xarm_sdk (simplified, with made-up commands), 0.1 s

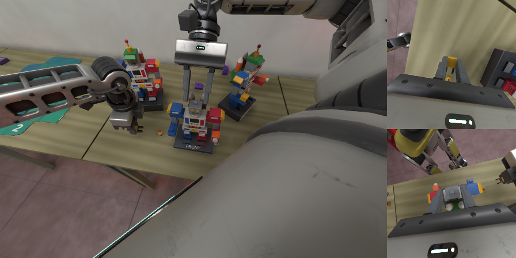R 295 -193 211, -41 44 -80, 72 69 1, 41. L 425 -23 65, 9 12 -99, 82 -57 1, 21. Base. Head -36 57. Camera 96 -41 452, 44 -32 -84, -59 -81 0
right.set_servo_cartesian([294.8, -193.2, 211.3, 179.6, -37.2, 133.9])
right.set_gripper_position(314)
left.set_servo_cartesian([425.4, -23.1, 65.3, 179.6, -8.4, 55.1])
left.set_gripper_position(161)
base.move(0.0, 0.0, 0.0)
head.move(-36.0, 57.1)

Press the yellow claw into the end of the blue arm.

right.set_servo_cartesian([315.1, -215.4, 221.6, 179.5, -34.2, 132.9])
right.set_gripper_position(406)
left.set_servo_cartesian([417.2, -25.7, 68.4, 179.9, -3.4, 47.1])
left.set_gripper_position(0)
